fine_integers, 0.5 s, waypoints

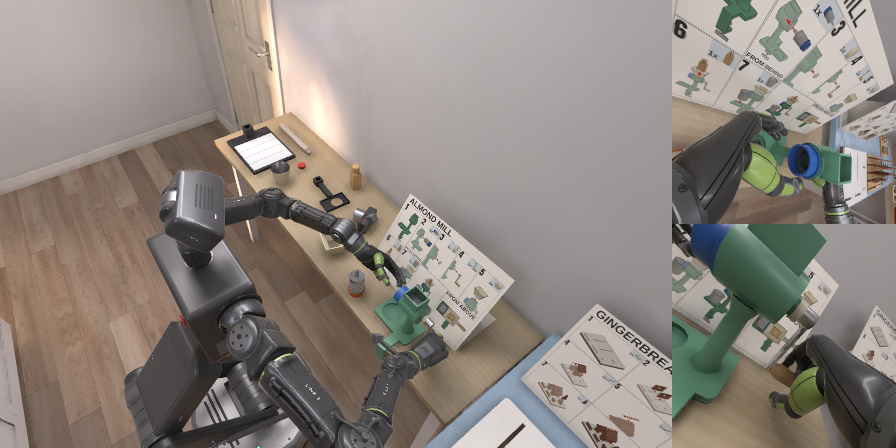R 486 -414 54, 47 -1 -88, 88 0 47, 23, tips 15 19 124, 15 71 126, 6 44 69, -10 41 62, -22 40 55. L 493 -213 154, -17 -97 -18, -76 2 65, 68, tips 15 -6 125, 23 -88 126, 6 -88 125, -10 -40 66, -22 -39 60. Base. Camera -35 -654 1166, 38 54 -75, 81 -58 0
48617,-41383,5448,19470,19387,4807,2310,1483,1944,12387,1534,7147,12556,605,4361,6900,-1018,4052,6247,-2187,3958,5511,49340,-21272,15400,15468,-8707,4862,6787,1486,-550,12455,2346,-8839,12555,607,-8835,12544,-1001,-3991,6599,-2156,-3876,5956,0,0,0

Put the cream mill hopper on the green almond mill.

47882,-41444,6698,19562,19309,4768,2166,1495,2145,12390,1519,7159,12560,609,4341,7459,-1013,4063,6646,-2137,3919,5889,49335,-21273,15417,15466,-8711,4868,6778,1495,-465,12464,2349,-8819,12556,611,-8829,12548,-1006,-3984,6603,-2150,-3922,5934,7,-8,0
